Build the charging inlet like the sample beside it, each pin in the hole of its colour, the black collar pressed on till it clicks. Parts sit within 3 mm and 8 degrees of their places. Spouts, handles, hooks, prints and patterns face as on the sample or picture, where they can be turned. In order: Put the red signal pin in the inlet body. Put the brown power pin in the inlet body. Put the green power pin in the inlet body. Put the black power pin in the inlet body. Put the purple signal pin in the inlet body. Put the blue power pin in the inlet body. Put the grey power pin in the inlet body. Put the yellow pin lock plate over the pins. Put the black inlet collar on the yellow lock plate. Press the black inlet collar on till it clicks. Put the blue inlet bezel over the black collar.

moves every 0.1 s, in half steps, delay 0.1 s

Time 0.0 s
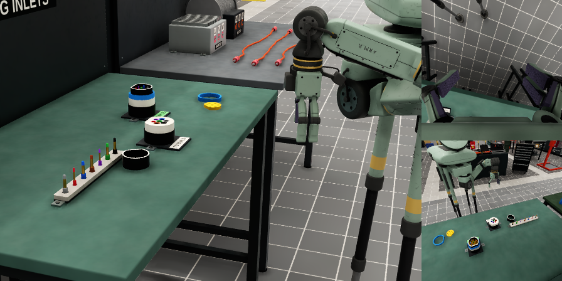C520 R553619583500600500501500400120e636589565

hold
B505500500
B518499500
B534498500
B547497499
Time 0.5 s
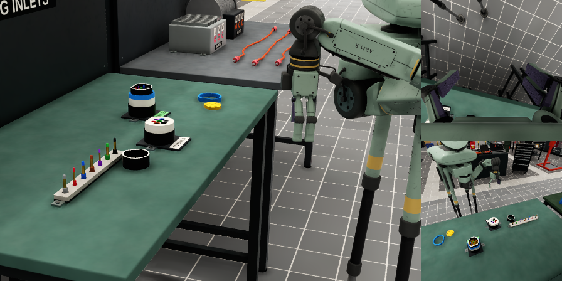C520 R547619583500600500501500400120e629589565

B551496499
B547497500
B534498500
B518499500
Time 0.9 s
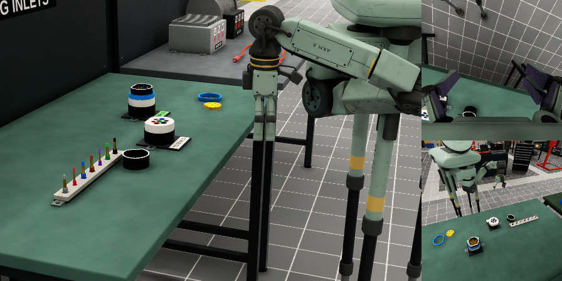C520 R526619584500600500501500400120e609589566

hold
hold
hold
hold
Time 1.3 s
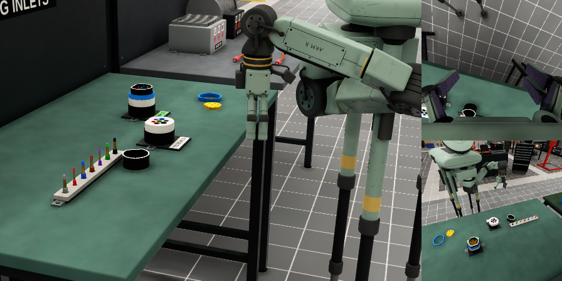C520 R526619584500600500501500400120e608589566

hold
hold
R494500499500494500460
R487500499501488498460
R476502497502482497460
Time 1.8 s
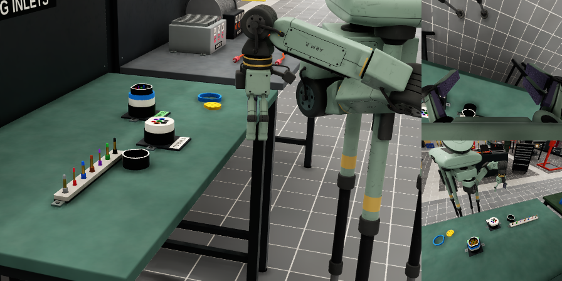C520 R525619584500600500504500400116e607588566

R470502496504476498460
R461502495504468498460
R458502496502464497460
R454502495502462497460e461466502
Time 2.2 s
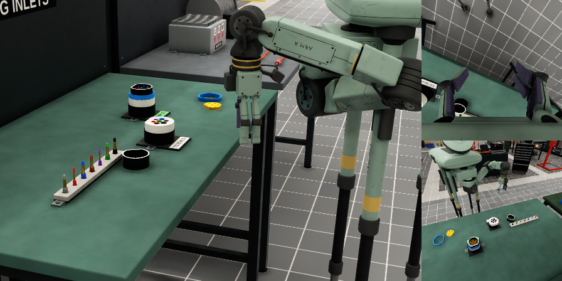C520 R518619583503600503524502403082e600583565

R454502495505462496460e455480496
R455500494505462496460e453490493
R455502494502462497460e455500489
R454502495502462497467e456498492
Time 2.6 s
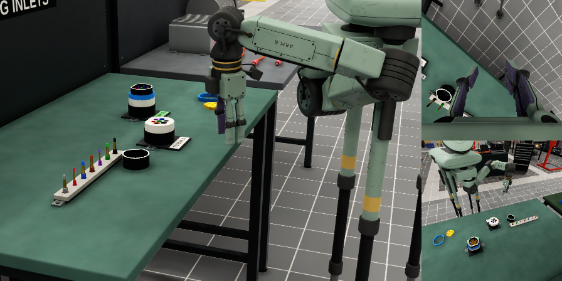C520 R508620582505600507550503413046e590580564

R454502495504462498500e456496495
R452502494504462498500e456500495
R455502494505462496500e454512491
R455502494503462495500e455508494
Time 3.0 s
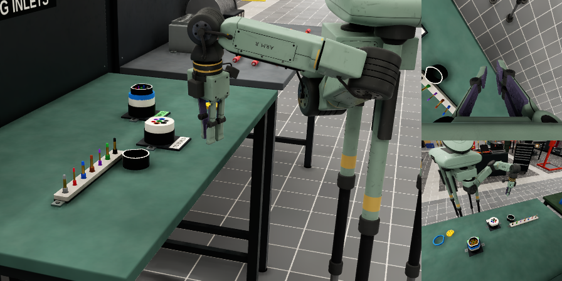C520 R498620581505599511572504431018e581580563

R452504494502462497500
R454502495502462497500
R456502495504462498500
R455502494504462498500e460512497
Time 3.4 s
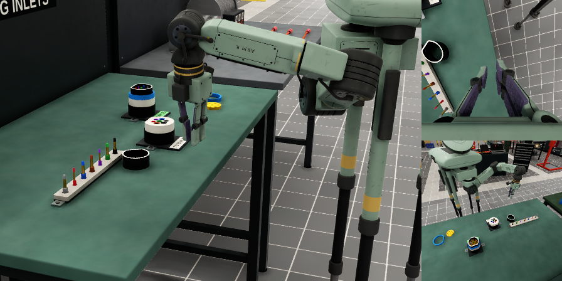C520 R488621580506599515589502454017e572579563

R452502494504462498500e456520495
R451502496505462496500
R454502495504462498500
R452502494503460499500
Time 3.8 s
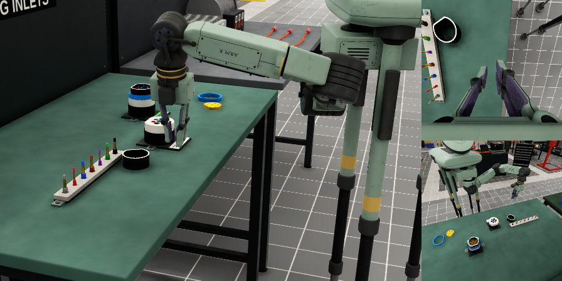C520 R478621579504598519598500481017e563582563

R453502493503462502500
R455502494505462503500
R454502495504462505500
R452502494504462505500
